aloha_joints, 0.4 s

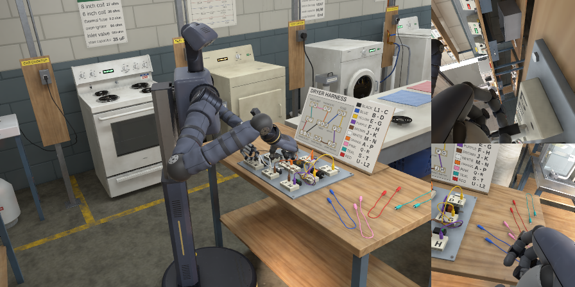R joints -44 54 67 122 99 -81 -1, 320 -432 271, -5 34 -94, 98 17 1, 14, tips 17 27 106, 17 67 108, 7 44 74, -10 41 66, -22 39 60. L joints 8 59 -58 117 124 -30 -167, 313 71 49, 60 -66 -45, 72 69 -6, 1, tips 18 -35 107, 22 -56 108, 7 -45 63, -10 -43 56, -23 -42 50. Torso joints 816. Base. Camera 11 -1659 865, 5 92 -38, 99 -9 -8
[0.146, 1.021, -1.014, 2.034, 2.156, -0.520, -2.918, 0.01, 0.018, -0.035, 0.107, 0.022, -0.056, 0.108, 0.007, -0.045, 0.063, -0.010, -0.043, 0.056, -0.023, -0.042, 0.050, -0.773, 0.944, 1.169, 2.134, 1.733, -1.420, -0.018, 0.14, 0.017, 0.027, 0.106, 0.017, 0.067, 0.108, 0.007, 0.044, 0.074, -0.010, 0.041, 0.066, -0.022, 0.039, 0.060, 0.816, 0.000, 0.000, 0.000]

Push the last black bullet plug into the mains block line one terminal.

[0.124, 1.010, -0.991, 2.022, 2.146, -0.533, -2.921, 0.00, 0.022, -0.053, 0.095, 0.023, -0.039, 0.096, 0.007, -0.045, 0.062, -0.010, -0.043, 0.056, -0.022, -0.042, 0.051, -0.773, 0.944, 1.170, 2.133, 1.733, -1.420, -0.018, 0.14, 0.017, 0.026, 0.106, 0.017, 0.067, 0.108, 0.007, 0.044, 0.073, -0.010, 0.041, 0.065, -0.021, 0.039, 0.060, 0.816, 0.000, 0.000, 0.000]
